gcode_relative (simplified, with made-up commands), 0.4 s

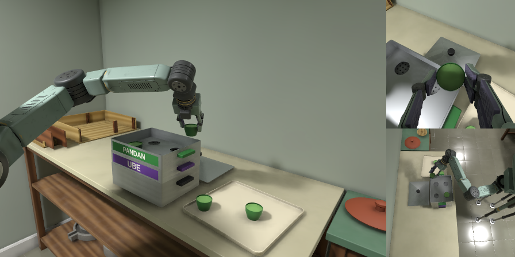R 840 -14 253, 53 45 -72, 65 -76 0, 52. Base. Camera 265 -701 485, 63 73 -27, 77 -64 2

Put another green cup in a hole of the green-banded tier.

G91 G1 X-33.7 Y88.8 Z-4.6 A0.1 B-0.4 C-7.7 S48.0
